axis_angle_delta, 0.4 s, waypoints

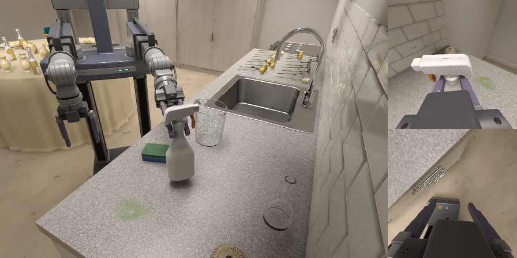R 611 -90 53, 0 0 -100, 0 -100 0, 80. L 824 198 176, 88 3 -48, 3 -100 0, 32. Camera 1315 77 519, -79 26 -55, 30 95 2

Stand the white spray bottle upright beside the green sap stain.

right position: 0.0 0.0 0.0; rotation: 0.63 -0.77 -0.03 0.1
left position: 2.1 -10.2 0.0; rotation: 0.01 0.02 -1.00 9.1; gripper: 2.5
